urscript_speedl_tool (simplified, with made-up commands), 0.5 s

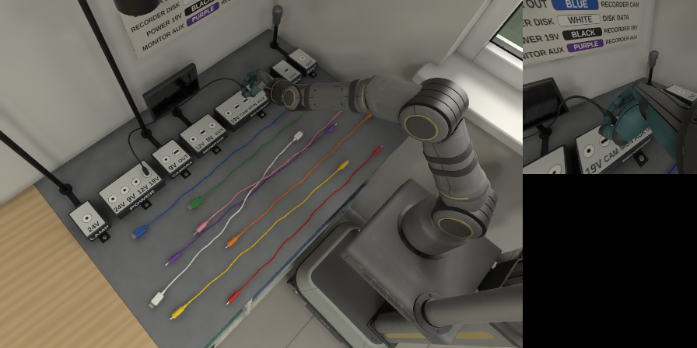R -22 738 633, -77 64 6, 9 2 100, 0, tips 14 29 90, 16 47 92, 6 38 53. Base. Camera 1655, 4 90 44, 100 -5 0

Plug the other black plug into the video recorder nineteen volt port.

speedl(in_tool([0.006, -0.028, 0.019, -0.50, 0.46, 0.29]), a=5)
rq_move(255)
set_thumb([0.000, 0.000, 0.000])
set_index([0.000, 0.000, 0.000])
set_middle([0.000, 0.000, 0.000])
set_base([0.000, 0.000, 0.000])
